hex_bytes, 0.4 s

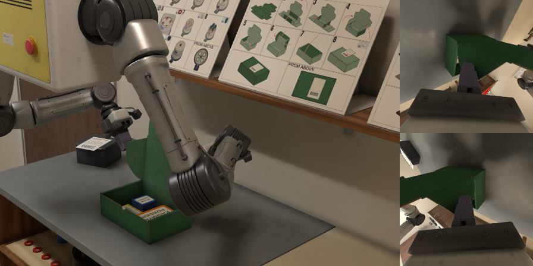R 9 682 1543, -44 77 46, 53 64 -56, 0. L -216 681 1783, 44 77 -46, 53 -64 -56, 0. Base. Camera 855, 0 34 94, 100 -1 0

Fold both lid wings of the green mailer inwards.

7086E08DC800800800FFF7099248DC800800800FF0800800800
